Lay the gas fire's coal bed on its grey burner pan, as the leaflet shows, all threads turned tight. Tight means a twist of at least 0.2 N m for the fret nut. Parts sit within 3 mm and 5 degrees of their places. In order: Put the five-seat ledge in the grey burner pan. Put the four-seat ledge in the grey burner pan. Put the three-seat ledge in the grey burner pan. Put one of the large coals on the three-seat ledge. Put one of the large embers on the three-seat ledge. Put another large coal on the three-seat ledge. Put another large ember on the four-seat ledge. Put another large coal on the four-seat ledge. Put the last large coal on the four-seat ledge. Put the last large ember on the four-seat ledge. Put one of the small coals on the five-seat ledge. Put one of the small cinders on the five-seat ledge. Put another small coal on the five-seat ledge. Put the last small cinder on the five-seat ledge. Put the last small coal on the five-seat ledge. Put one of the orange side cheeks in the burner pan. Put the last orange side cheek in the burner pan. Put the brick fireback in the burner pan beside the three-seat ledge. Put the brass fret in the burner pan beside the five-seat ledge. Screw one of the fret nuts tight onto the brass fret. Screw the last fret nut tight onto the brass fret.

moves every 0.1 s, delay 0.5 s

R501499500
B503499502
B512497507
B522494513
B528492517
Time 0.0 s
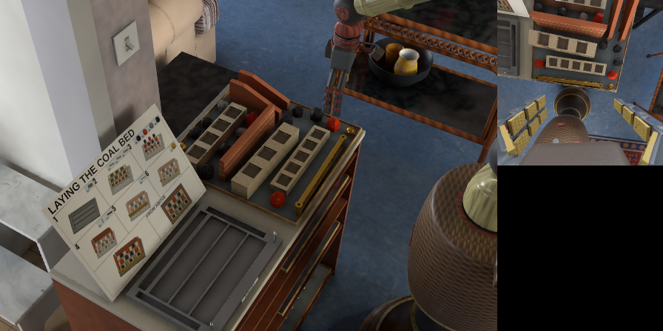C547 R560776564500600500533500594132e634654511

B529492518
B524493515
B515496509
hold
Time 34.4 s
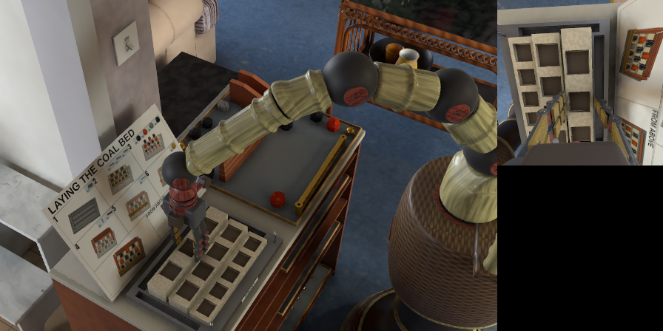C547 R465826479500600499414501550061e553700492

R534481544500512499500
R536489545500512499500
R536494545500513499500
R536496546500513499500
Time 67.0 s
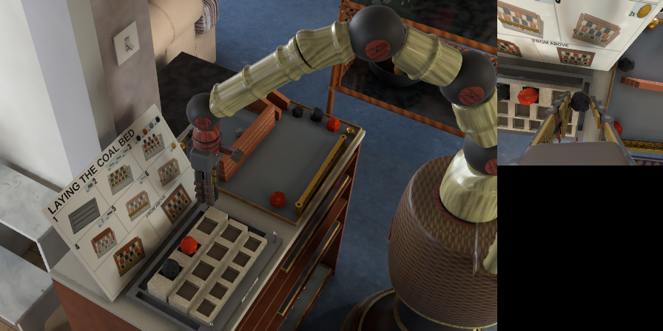C547 R476812508500600500534500594039e565685506

hold
R502502501499500500500
R502505501
R502506501
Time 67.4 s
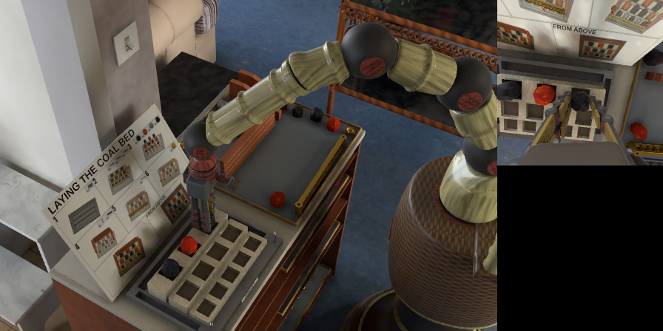C547 R475820496500600501535499594039e562689500

hold
R501500500
hold
hold
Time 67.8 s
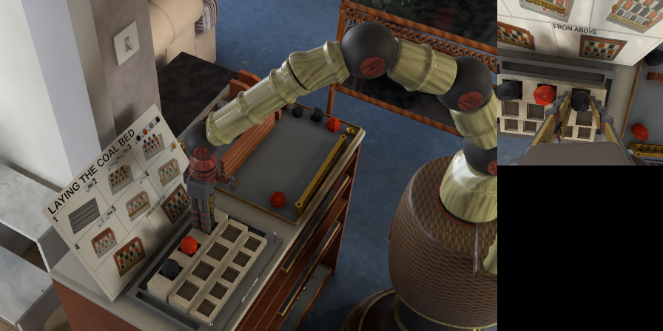C547 R475820496499600500535500594039e562689500

hold
R502498501500500500510
hold
hold
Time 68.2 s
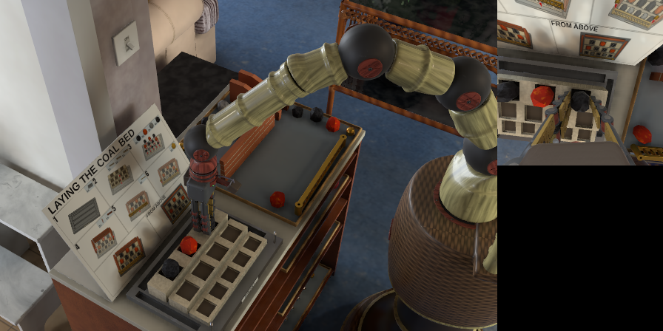C547 R475822496499600499535501594039e561690500

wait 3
R501496501
R501484501
R504470503
R516463510500501500500
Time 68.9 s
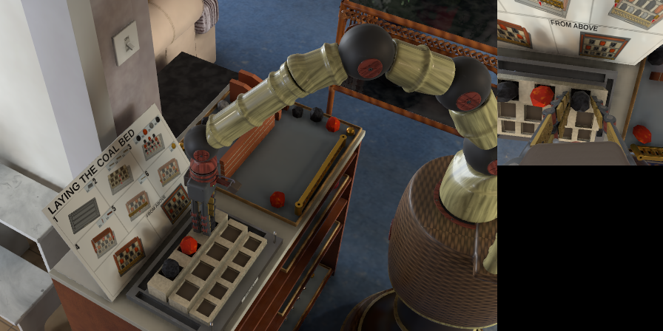C547 R475822496499600500535501594049e561690500

R529466518500502500500
R540480525500504500500
R545493529500505499500
R547505530500505499500
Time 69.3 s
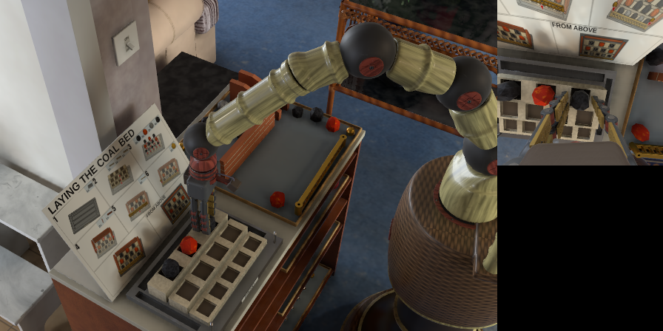C547 R475819496499600500535501594050e562689500

R545507531500505499500
R547510530500505499500
R547510530500505499500
R546514529500505500500
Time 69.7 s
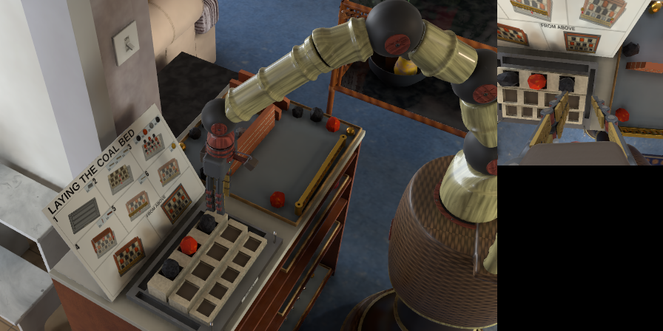C547 R487808504499600500538501592050e573678503

R543517527501505500500
R532519520501503499500
R520518513
R509512506
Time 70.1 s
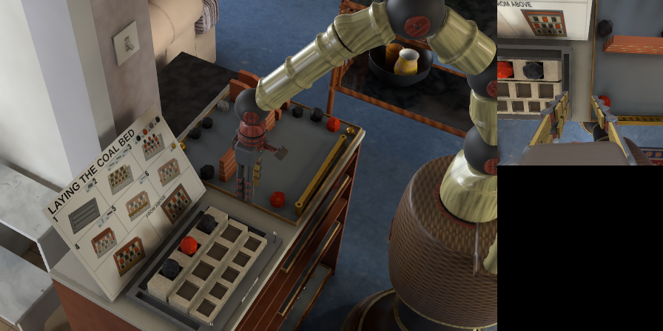C547 R506812516499600499545501589050e583672509

hold
hold
hold
hold
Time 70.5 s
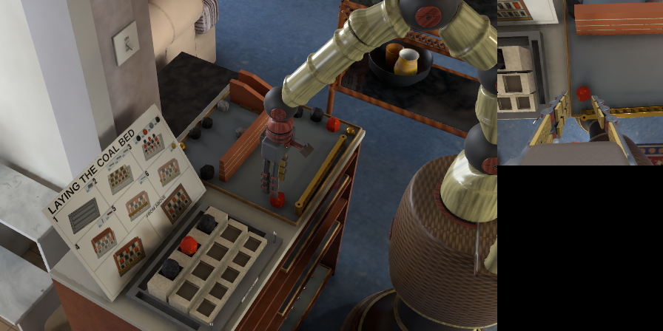C547 R520819526499600499550501587050e589671514

R501513500
R501527500500501501500
R502532500
R501524501
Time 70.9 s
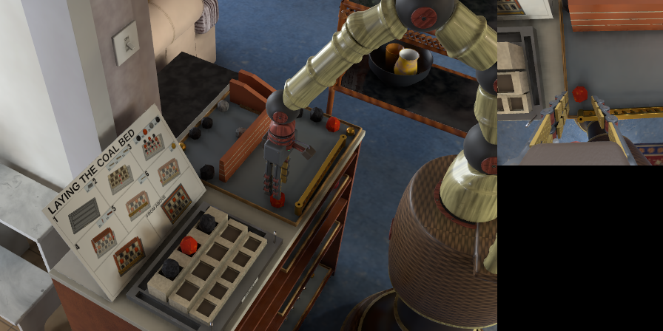C547 R522822527500600500549500587050e588672514

R502512500
Re490503502
hold
hold
